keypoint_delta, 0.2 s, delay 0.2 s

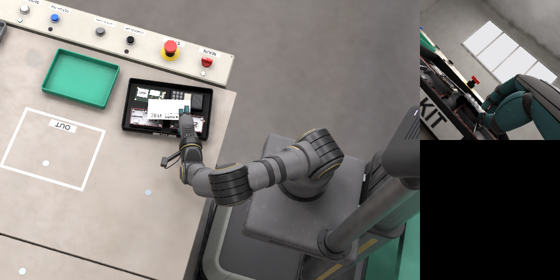R 89 1667 798, -5 74 67, -6 -67 74, 5, tips 13 31 103, 17 48 104, 3 49 104. Camera 1708, 9 91 40, 99 -10 0

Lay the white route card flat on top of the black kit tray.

R500487493502521469500505498t500491501i500509501m500508501
